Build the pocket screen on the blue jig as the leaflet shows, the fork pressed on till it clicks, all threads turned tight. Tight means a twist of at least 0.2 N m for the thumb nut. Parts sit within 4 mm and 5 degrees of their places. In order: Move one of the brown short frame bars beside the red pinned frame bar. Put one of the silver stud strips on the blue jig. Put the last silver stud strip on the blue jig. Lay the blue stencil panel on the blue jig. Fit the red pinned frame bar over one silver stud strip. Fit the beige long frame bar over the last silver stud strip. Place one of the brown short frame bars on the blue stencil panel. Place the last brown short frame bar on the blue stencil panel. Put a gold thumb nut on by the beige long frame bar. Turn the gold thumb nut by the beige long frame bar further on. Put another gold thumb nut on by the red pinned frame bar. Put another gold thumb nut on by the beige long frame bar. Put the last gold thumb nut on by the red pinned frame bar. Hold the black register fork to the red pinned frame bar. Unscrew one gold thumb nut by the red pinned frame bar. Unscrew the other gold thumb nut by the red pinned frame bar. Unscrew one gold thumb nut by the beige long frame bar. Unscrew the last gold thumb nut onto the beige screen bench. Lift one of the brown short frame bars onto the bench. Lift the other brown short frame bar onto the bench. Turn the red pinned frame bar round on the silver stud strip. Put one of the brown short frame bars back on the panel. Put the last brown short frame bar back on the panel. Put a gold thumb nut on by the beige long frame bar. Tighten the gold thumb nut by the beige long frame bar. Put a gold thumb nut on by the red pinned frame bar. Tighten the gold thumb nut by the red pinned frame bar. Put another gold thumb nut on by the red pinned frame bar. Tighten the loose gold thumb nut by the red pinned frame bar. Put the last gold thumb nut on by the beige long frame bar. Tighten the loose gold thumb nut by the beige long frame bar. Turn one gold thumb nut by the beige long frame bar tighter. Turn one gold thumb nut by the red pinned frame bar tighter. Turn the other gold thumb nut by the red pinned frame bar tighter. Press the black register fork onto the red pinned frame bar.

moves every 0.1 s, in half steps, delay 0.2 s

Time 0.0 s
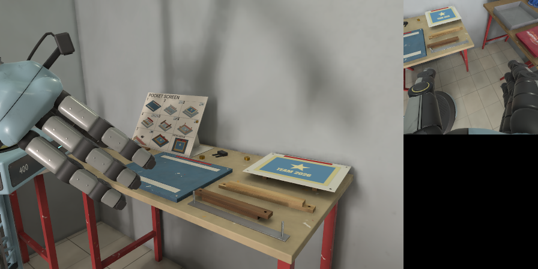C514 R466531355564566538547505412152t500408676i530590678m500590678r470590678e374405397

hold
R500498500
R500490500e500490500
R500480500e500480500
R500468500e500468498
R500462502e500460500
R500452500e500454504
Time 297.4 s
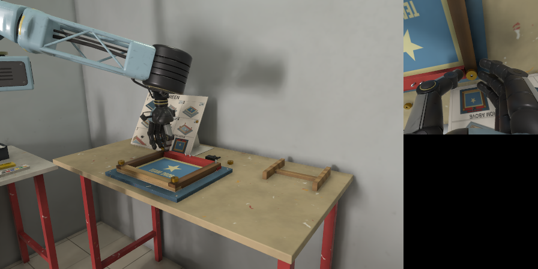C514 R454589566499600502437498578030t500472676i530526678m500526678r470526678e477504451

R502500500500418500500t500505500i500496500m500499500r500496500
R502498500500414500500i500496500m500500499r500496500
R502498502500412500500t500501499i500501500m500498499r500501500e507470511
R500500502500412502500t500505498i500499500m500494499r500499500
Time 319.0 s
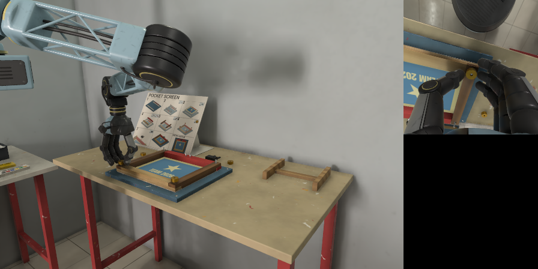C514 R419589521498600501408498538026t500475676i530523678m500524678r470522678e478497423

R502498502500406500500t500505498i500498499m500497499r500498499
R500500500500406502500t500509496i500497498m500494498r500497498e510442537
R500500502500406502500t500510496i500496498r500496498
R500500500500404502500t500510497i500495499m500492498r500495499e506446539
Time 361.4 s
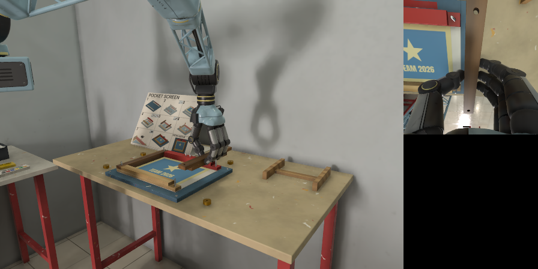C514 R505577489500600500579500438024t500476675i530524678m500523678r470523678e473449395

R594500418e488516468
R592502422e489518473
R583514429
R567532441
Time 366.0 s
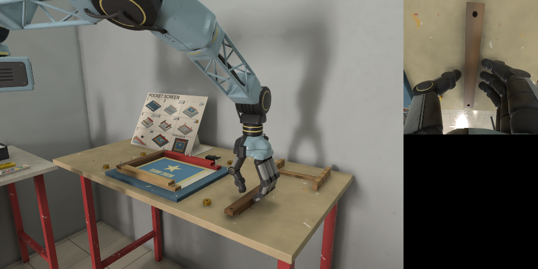C514 R536592462501600499579499438042t500466675i530531678m500531678r470531678e471463387

R434458549506500468500e481438476
R427480554508500463500
R434488551510500465500e491454495
R440498545512498469500e497468506
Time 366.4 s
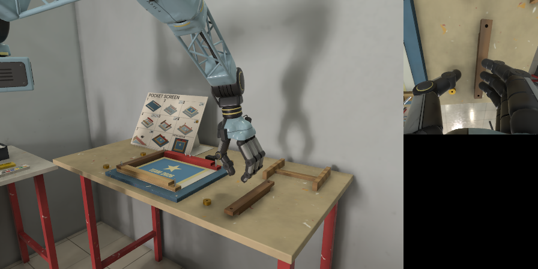C514 R526582470517598502577488438042t500466675i530531678m500531678r470531678e468452384

R441502543511498471500
R429502552513498475500
R414502566514500480500e502562484
R404502577514498487500e508568499
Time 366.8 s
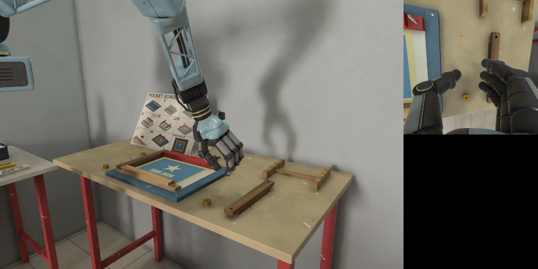C514 R514582479538592509574476437042t500466675i530531678m500531678r470531678e467447384

R402502583510498497500e516560518
R404500581507498505500e522546537
R402500581507498507500e524542539
R402500581509496507500e523544547
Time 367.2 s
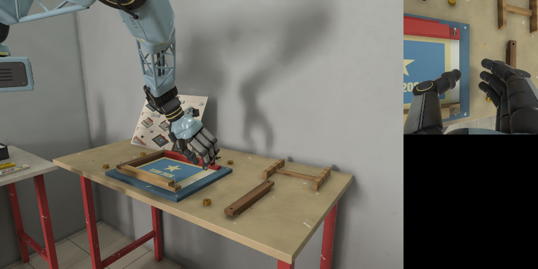C514 R495581495544588517573476436042t500466675i530531678m500531678r470531678e469458384

R402502579509496507500
R402500579509498509500e522552555
R404500581507498509500e523554559
R404500581500498518500e527538582
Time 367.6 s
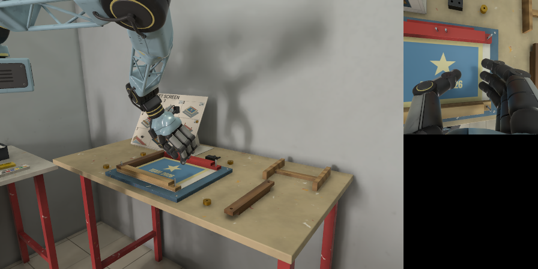C514 R475581511539589523575484436042t500466675i530531678m500531678r470531678e473467393

R406500582491498529500e532508608
R410498582479498538500e532492625
R416498579471498539500e526494638
R419500573470498537500e518500639
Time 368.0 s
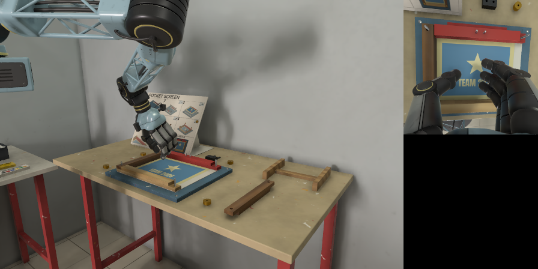C514 R455582527525594522577494437042t500466675i530531678m500531678r470531678e479474410

R421510571474500531500e509516632
R437520557481500522500e502524603
R462532532489500511500e499528562
R487530511e497526526
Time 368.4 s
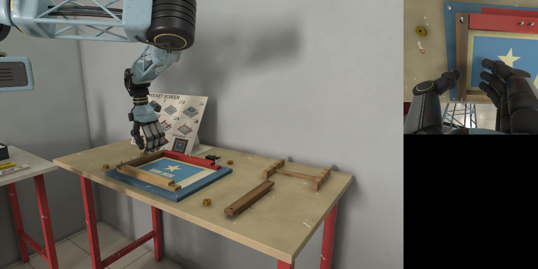C514 R438583541503600503578500438042t500466675i530531678m500531678r470531678e483475437

R498518502e500512504
Re500504498
hold
hold
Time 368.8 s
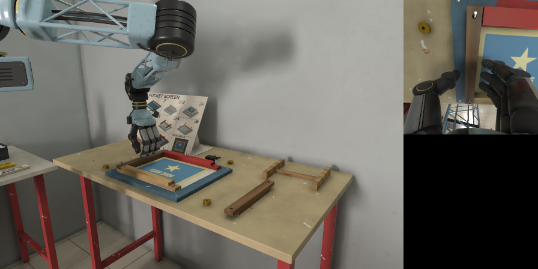C514 R435588544500600500578500438042t500466675i530531678m500531678r470531678e482480446

R500516498
R500532498
R500540500
R500534500
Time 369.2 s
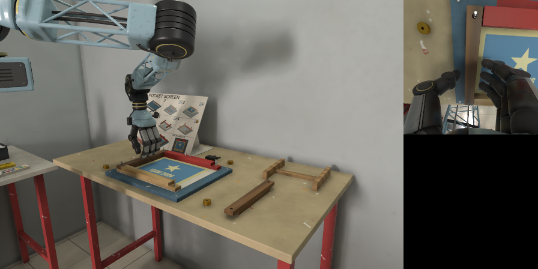C514 R435590544500600500578500438042t500466675i530531678m500531678r470531678e482480446

R500522500
hold
R500500500
hold
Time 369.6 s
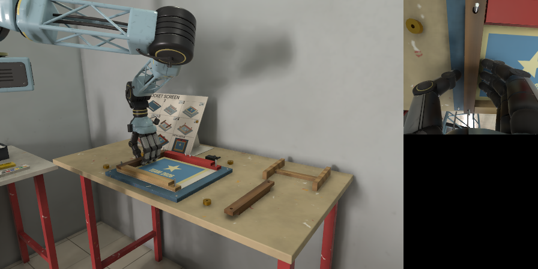C514 R435596544500600500578500438042t500466675i530531678m500531678r470531678e482484447

hold
Rt500502500i500497500m500497500r500496500
Rt500506500i500494500m500494500r500493500
Rt500509500i500491500m500491500r500490500
Rt500511500i500489500m500489500r500489500
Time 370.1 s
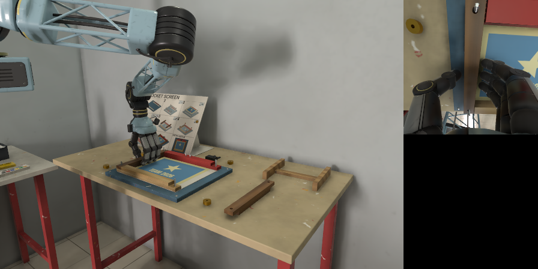C514 R435596544500600500578500438040t500467675i530530678m500530678r470530678e482484447

Rt500511500i500490500m500490500r500495500
Rt500503499i500498499m500499499r500497499
Rt500514494i500494497m500494497r500492496
Rt500525488i500488494m500488494r500486494
